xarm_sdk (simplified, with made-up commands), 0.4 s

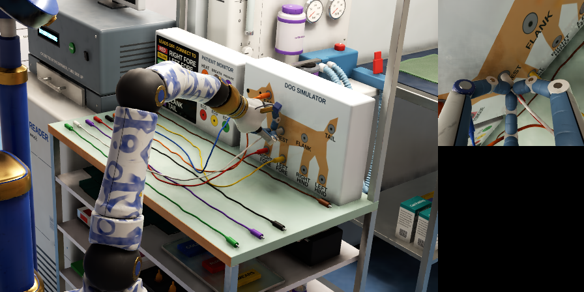R 652 210 128, 81 0 -58, -58 -2 -81, 6, tips 0 -10 133, 10 6 133, -10 6 133. Base. Camera -536 -1068 842, 57 72 -40, 80 -60 5
arm.set_servo_cartesian([651.8, 210.5, 127.7, -125.7, -0.8, -89.2])
arm.set_gripper_position(36)
arm.move_thumb(0.0, -9.8, 132.8)
arm.move_index(9.7, 6.4, 132.8)
arm.move_middle(-9.7, 6.2, 133.0)
base.move(0.0, 0.0, 0.0)

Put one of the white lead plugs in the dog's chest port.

arm.set_servo_cartesian([654.0, 210.4, 127.5, -125.6, -0.7, -89.3])
arm.set_gripper_position(0)
arm.move_thumb(0.0, -9.8, 132.9)
arm.move_index(6.8, 2.0, 131.7)
arm.move_middle(-7.2, 3.2, 132.0)
base.move(0.1, 0.0, 0.0)
